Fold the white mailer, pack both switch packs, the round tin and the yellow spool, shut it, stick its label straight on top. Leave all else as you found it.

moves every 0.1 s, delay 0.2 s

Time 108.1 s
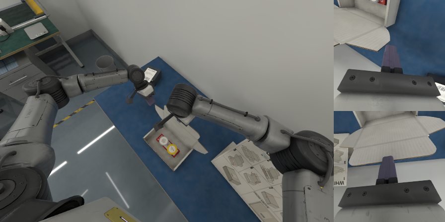C565 R515629301510599510429500570000e583586258 L481659336535587465437550560000e394601313

hold
R500501500
R500504500
R500508500
R500508499
R498505498
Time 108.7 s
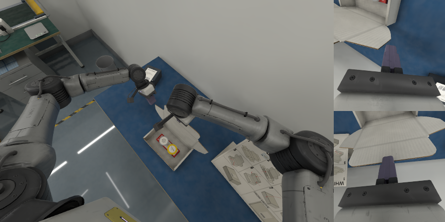C565 R515630301510599510428500570000e583586258 L481659336535587464438550560000e395601314

R493503492
R486504486
R482506481e492502504
R479509478e490505504
R478514477
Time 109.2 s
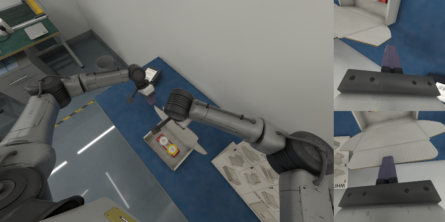C565 R512632298510599510429500570000e582588259 L481659336535587464438550560000e395601314

R477520476
R478530477
R481539479
R486542485501500499500
R492542491503500497500
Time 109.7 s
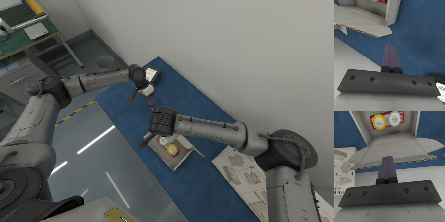C565 R501638286510599510429500570000e575593261 L481659336535587464438550560000e395602314

R499539498503500497500e493515497
R503533500502500497500
R499520491501500499500
R495508477499500502500
R506502466499500507500
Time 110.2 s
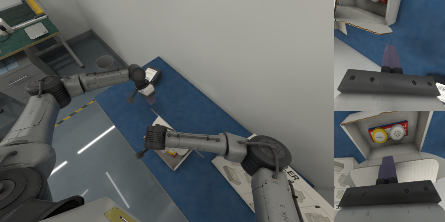C565 R497658282514598514428500570000e570603259 L481659336535587464438550560000e395601314

R523500463501499510500
R534499465503499511500e552504467
R538500467504500512500e555499461
R539501470504500512500
R541500473504499511500
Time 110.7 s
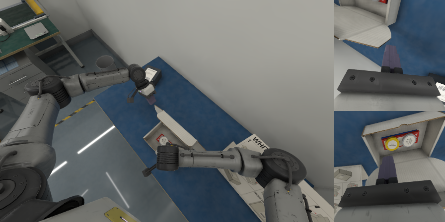C565 R504660266501599516428489569000e585608249 L481659336535587464438550560000e395601314

R544500477504498511500
R546500483504499511500e549482436
R547500495505499510500e542475439
R546499509506499510500e532473447
R542498523506500508500
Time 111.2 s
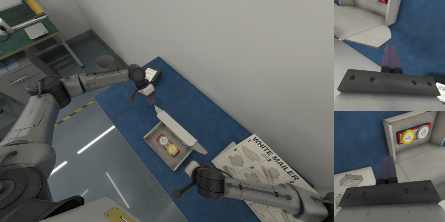C565 R527660252479595524432468566000e614604218 L481659336535587464438550560000e395601314

R537497533505500507500
R529497533505500505500
R521497526504500504500
R511499514502500502500
hold
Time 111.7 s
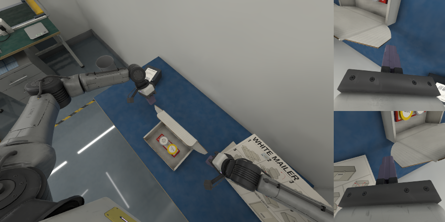C565 R549659264466588533437452561000e625592200 L481659336535587464438550560000e395601314

hold
hold
R496500503 L504500496
R493500507e497500511 L508500493
R493500506500500501500e497499511 L506500493
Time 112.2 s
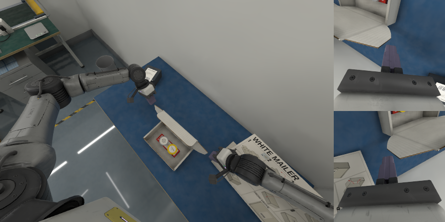C565 R551659268464587535438450561000e625591200 L481659336535587464438550560000e395601314

R494500502499500502500e498499507 L503500495499500501500
R493501496497500503500e499501503 L497501493497500503500
R491501494495500504500 L494502490495500504500
R488502491494500505500 L492503488494500505500
R486503490494500506500 L492503485493500506500
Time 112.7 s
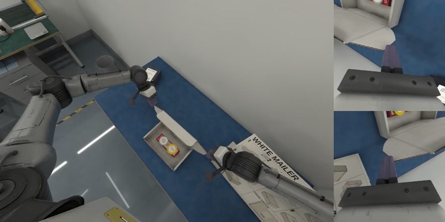C565 R548659269462586533439450562000e624591204 L483659333533587463437549559000e396602314

R481504490494500507500 L491504481493500507500
R477504491493500507500 L492504477493500507500
R474504495493500507500 L496504473493500506500
R472504500494500507500 L501504471493500506500
R473503505494500506500 L506503472493500506500
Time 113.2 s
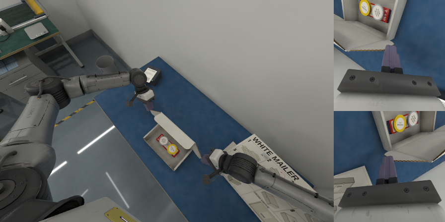C565 R540660264453585523445451567000e623593206 L478660325523585453431548554000e395602314

R474501509495500505500 L510502474494500505500
R478500512497501505500e489506520 L513501478495500503500
R482500511497501506500 L512500481494500502500
R488500505493500508500 L506499487492500507500
R492500498488499509500 L498500492491501512500
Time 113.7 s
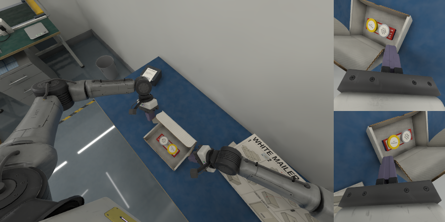C565 R527660267444581515450452572000e617598217 L481661312516581444426547548000e398605314

R493502493485496504500 L494503493495504515500
R492506491485493499500 L492506492501506515500
R490509490493494492500 L490509491509506507500e501495503
R490512489503496485500 L489512488514505498500
R488517487508497483500 L488517485516503493500
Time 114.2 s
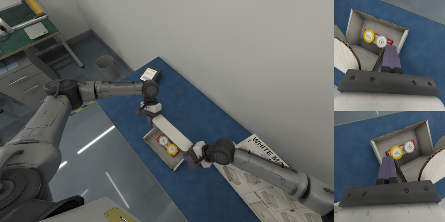C565 R522662266437577495450464579000e613599223 L480662307496577437420535548000e405606316

R487519487510497484500 L489519486516502490500
R488520489512498485500 L490521487515502488500
R489521490513499486500 L490522488514501487500
R491523491514500486500 L491524490514501487500
R493522492513500488500e483524503 L492523492513501488500
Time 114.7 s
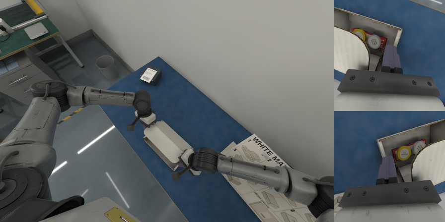C565 R516670260461592505437470572000e607601231 L474670301505592461426530560000e394605312

R496513495508500493500 L495514495508500492500
R499504498503500497500 L498505498
hold
hold
R508492493
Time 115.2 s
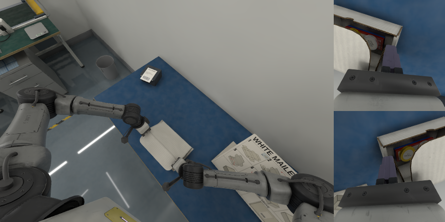C565 R513678257477595521432469567000e601610233 L471678298521595478431531566000e385606306

R515483486500498500540
R517477487500493497540
R514475492499487494540e509468510
R510475497498484493540e503464518
R507477500498483493540e499466519
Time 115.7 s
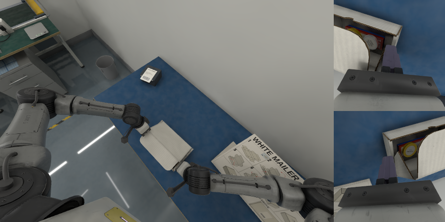C565 R518672252478596520429470564000e606605230 L471678298521595478431531566000e385605306

R505479501498483493540
R504479501498483493540
R503481503499483494540
R501484505499482495540
R497488507498482496535
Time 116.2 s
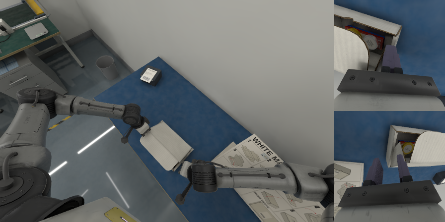C565 R522659252486598511409483539038e606587239 L471678298521595478431531566000e385606306

R494491509498482498500e488478516
R492493511499482499500e488480515
R490496512499482500500
R487499514499482500500
R486501515499483501500
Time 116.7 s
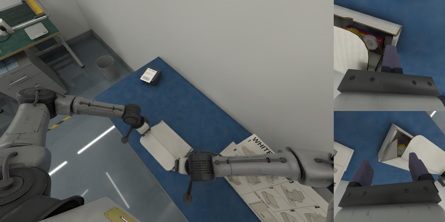C565 R520653256489599505401489506082e600575248 L471678298521595478431531566000e385606306

R485502515498482502500
R485502515498482502500
R485501515499482501500
R485502515499482501500
R485502515498482502500e481498512
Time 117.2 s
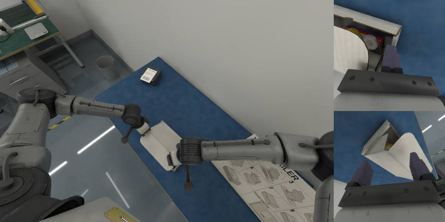C565 R512653264487599498405486472082e591572255 L471678298521595478431531566000e385606306

R485502515498482502500
R486502515499482502500
R486502514499483502500
R488501512499485501500
R491501510499488501500
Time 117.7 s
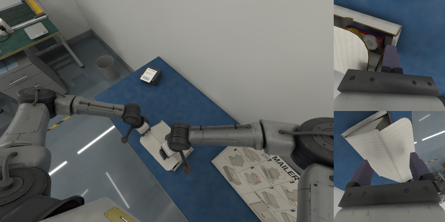C565 R504654273486598490420483442082e582571261 L471678298521595478431531566000e385606306

R495501505
R499501501500498500500
hold
hold
hold
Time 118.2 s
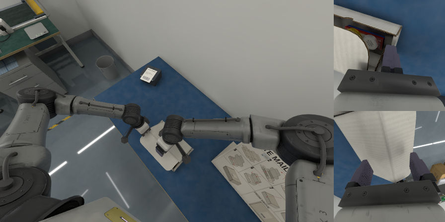C565 R500654277486598486432480430082e577573263 L471678298521595478431531566000e385606306

hold
hold
R501499500
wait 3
R500518496
R499534494500501500500e493521501
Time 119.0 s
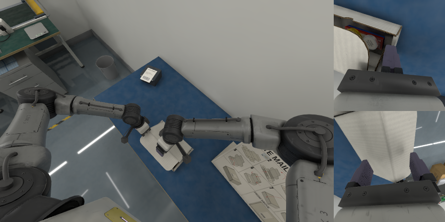C565 R500654277486598486432481430082e577573263 L471678298521595478431531566000e385605306

R499534494e492520501
R499525498501500499479
R500517500504500497500
R502510501507500493468 L499500501
R503508502509500491500 L491497510500501500500
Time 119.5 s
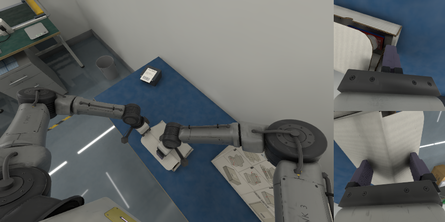C565 R500669275487598487431482430082e575581264 L471678298521595478431531566000e385606306

R502509503510500490463 L483494520502502500534
R502509502510500490500 L483495529507505501500
R501509501510500490500e486506504 L487497533512508502500
R500509500510500490500e488517501 L492499533514510502500
R498510498509500491500e491521499 L494500530515511503500
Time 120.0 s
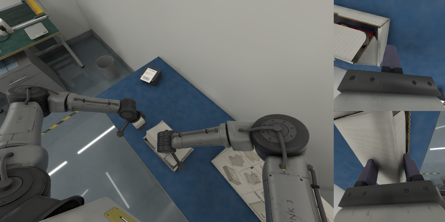C565 R501673277505600505430507429054e567581267 L465677308519597483435525572000e381602305

R498510497507500494500e493520498 L495500530515511503500
R498510497503500497500e497517497 L497499531515511502500
R497511497501500499500e500519495 L497499530515511502500
R496513496499500501511e501520494 L497499529515511503500
R495513495495500504500 L497499530515511503500
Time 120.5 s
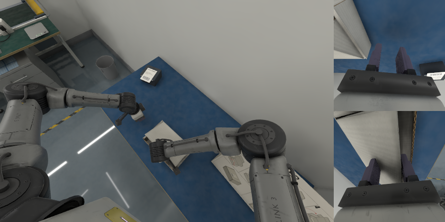C565 R500677276517597518432525431047e562589266 L462676325514599507451500587034e382599307

R494513494492500508520 L497499530515511502500
R493513493489500511500 L496499530515511502500
R495512494489500510512 L496499529515511502500
R497510497492500508500 L498498530515511502500
R498510498494500506500 L497498529515511502500
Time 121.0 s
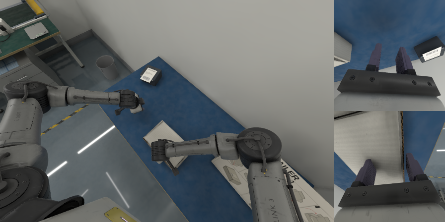C565 R497683273507599507430510429070e565597264 L460676341513594532471473592034e382598307

R499508498496500504500 L497499528515511502500
L496499529515511503500e501497502
R501491499 L497498529515511503500e502499502
R506480499499500501460 L498497529515511502500e501502500
R523477503500500500460 L498498528515511502500e501503499
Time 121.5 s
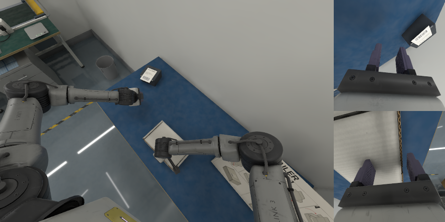C565 R497686272501600501430501429071e567600261 L459675357519582554492447584034e383598308

R540481506501500499460 L498498528515511502500
R548485507501501499460 L499498528515510502500
R548488506500500499460 L498498528515510502500
R540491505500500499460e529480488 L497498528515511502500
R531493505501500499460 L497497528514511502500
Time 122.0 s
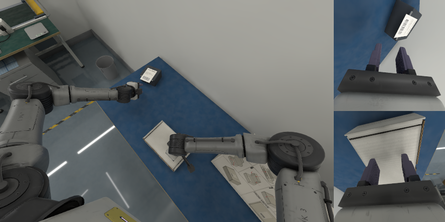C565 R514676275501600502430502429045e581591258 L458674373528565570510425566034e384600308

R517496503 L498498523512509502500
L499498517510507501500
L499499509
L499500503502501500500
hold
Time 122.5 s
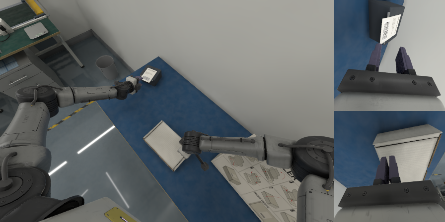C565 R525673276502600502430503429005e591584254 L457673385539551577522414546034e385605307

hold
L502512505505500498500
L503525510510500495500
L505530511510500494500
L507523515507500496500e526536489
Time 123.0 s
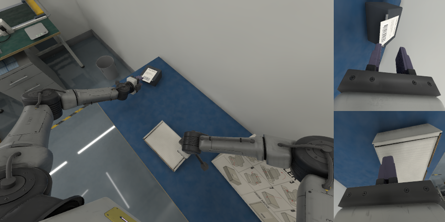C565 R525673276502600502430503429000e591584254 L457676387541544580521410539034e387608305

L508514521505499498500e529524497
L509505523
L509502518
L505500510
hold
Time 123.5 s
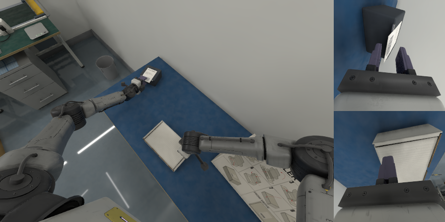C565 R525673276502600502430503429000e590584254 L461685396543534584516406530034e400626301

hold
L500500499500500500466
hold
hold
hold
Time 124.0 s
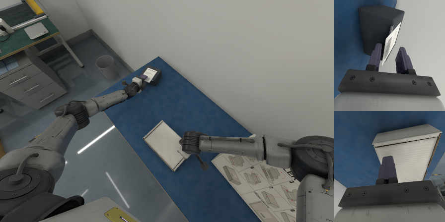C565 R525673276502600502430503429000e590584254 L462684398542534584516406530034e403626302

hold
hold
hold
L500501500
L500499500
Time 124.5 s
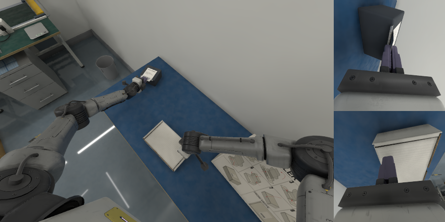C565 R525673276502600502430503429000e590584254 L462684398542534584515406530000e403626302

L500491500
L499480499
L498470496
L497465490500501500500
L499467476501502499500
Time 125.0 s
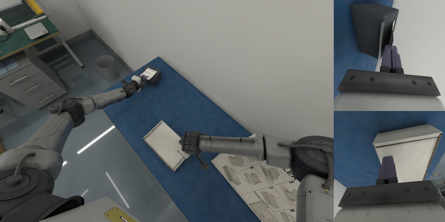C565 R525673276502600502430503429000e590584254 L462680398542534584515406530000e400623303

L504476461502502498500e470481493
L511489451502503498500e477491490
L517498449502504498500e485500489
L520502448502504499500e490505489
L519503448502504499500e493507489
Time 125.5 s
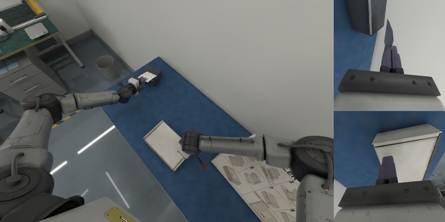C565 R525673276502600502430503429000e590584254 L464666380546531583515405528000e385611302

L518503448502504498500e494508490
L519503448502504498500
L519502448502504499500
L519502448502505499500
L518503449501504499500
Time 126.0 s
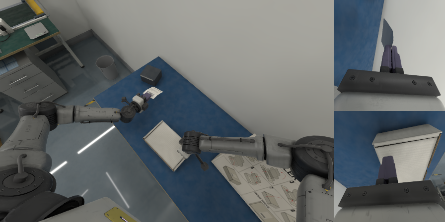C565 R525673276502600502430503429000e590584254 L475667351552528581514404523000e381615297

L518503449501504499500
L519503448502504498500e506516490
L518503449502504498500
L518502449502504499500
L518503448501504499500
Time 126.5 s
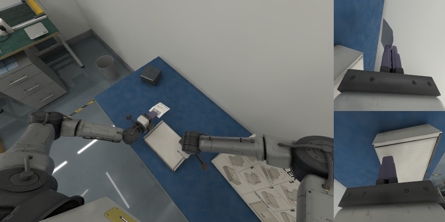C565 R525673276502600502430503429000e590584254 L484669325558524577514403520000e382623291

L519503448501504499500
L518503449502504499500
L518502448502504499500e515522482
L517502451501504499500e516521483
L515502459501504499500e513518484
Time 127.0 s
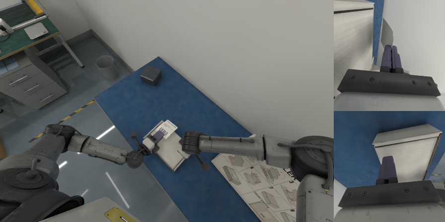C565 R525673276502600502430503429000e590584254 L494670294565521573514402516000e388635281

L511501470e510513486
L505501485
hold
hold
hold
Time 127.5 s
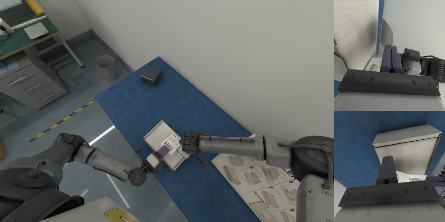C565 R525673276502600502430503429000e590584254 L500671278568519571513402514000e394643274

hold
L499509499495501504500
R498501502 L497519497491501509500
R489504511 L496522496489500510500
R479508521 L495522495490500510500
